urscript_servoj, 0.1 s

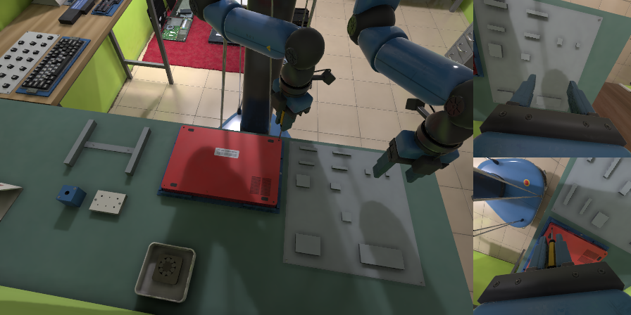R joints -48 7 97 0 -103 100, 345 82 108, 0 0 -100, 78 62 0, 18. L joints 17 9 98 0 -108 -17, 473 337 136, 0 1 -100, 0 100 1, 63. Torso joints 788. Base. Camera 789 14 633, -51 -7 -86, -16 99 2
servoj([-0.8441, 0.1203, 1.6874, -0.0012, -1.8036, 1.7442]) # right
rq_move(207) # right
servoj([0.2965, 0.1657, 1.7190, -0.0042, -1.8795, -0.2995]) # left
rq_move(84) # left
set_torso([0.788])
set_base([0.000, 0.000, 0.0000])

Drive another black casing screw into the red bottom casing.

servoj([-0.8427, 0.1211, 1.6887, 0.0009, -1.8057, 1.2634]) # right
rq_move(254) # right
set_base([0.000, 0.000, -0.0001])
